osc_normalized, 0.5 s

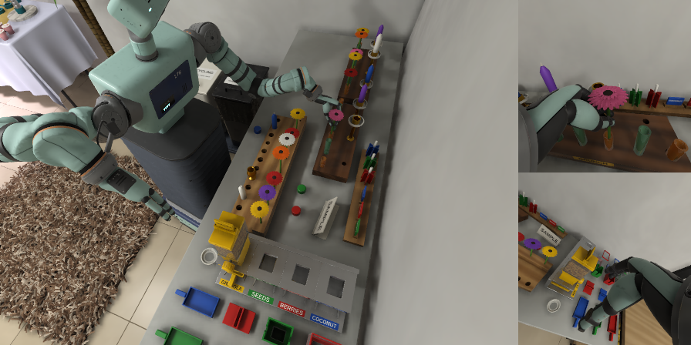R 429 -366 392, -2 5 -100, 100 -2 -2, 81, tips 13 -10 103, 18 89 104, 3 90 105. L 611 261 134, 45 -48 -75, -75 -66 -2, 0, tips 12 -34 105, 18 -46 105, 3 -46 105. Base. Camera 793 -448 898, -34 43 -84, 85 53 -7

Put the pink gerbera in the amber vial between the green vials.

[0.000, 0.000, 0.000, 0.000, 0.000, 0.000, -1.00, 0.000, 0.000, 0.000, 0.000, 0.000, 0.000, 0.000, 0.000, 0.000, -0.003, -0.002, -0.165, 0.000, 0.000, 0.000, 1.00, 0.000, 0.000, 0.000, 0.000, 0.000, 0.000, 0.000, 0.000, 0.000, 0.000, 0.000, 0.000]
